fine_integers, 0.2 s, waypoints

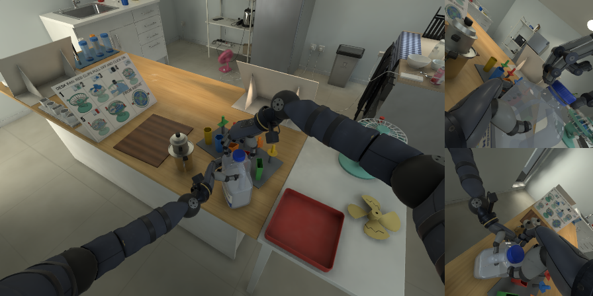R 605 23 1107, 0 0 -100, 11 99 0, 54, tips 15 12 125, 24 81 125, 7 81 126, -10 40 66, -21 39 59. L 628 36 1006, 46 -87 -17, -89 -46 0, 61, tips 15 -6 124, 21 -82 125, 4 -82 125, -12 -84 122, -27 -89 109. Base. Head 8 46. Camera 130 11 1622, 69 10 -72, 14 -99 0
60455,2291,110658,-1781,-31362,61,5395,1535,1227,12459,2364,8122,12527,657,8122,12561,-983,3999,6569,-2147,3923,5949,62783,3579,100586,17098,-10340,14352,6124,1501,-613,12447,2092,-8232,12537,427,-8243,12545,-1241,-8360,12150,-2702,-8890,10927,0,0,0,1404,8039

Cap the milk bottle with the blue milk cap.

60525,2324,110614,3664,-31208,80,5400,1533,1149,12460,2361,8109,12527,656,8126,12557,-983,3991,6566,-2138,3953,5927,62788,3571,100550,17105,-10352,14358,4670,1489,-5319,11341,2045,-5562,11984,478,-6679,12174,-1214,-7617,12072,-2739,-8928,10909,1,0,-1,1422,8060
